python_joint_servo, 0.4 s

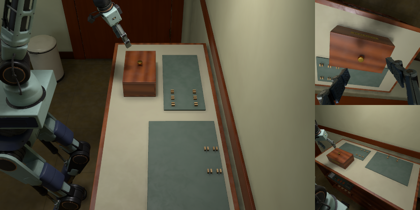R joints -16 18 38 115 -33 37 45, 389 356 256, 31 15 -94, -49 87 -2, 89. Torso joints 370. Base. Camera 528 -906 1077, 1 71 -71, 100 -1 1
arm.servo_j([-0.281, 0.307, 0.660, 2.005, -0.570, 0.640, 0.792])
arm.gripper.move(0.089)
torso.move(0.370)
base.move(0.000, 0.000, 0.000)

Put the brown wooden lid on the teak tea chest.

finish()
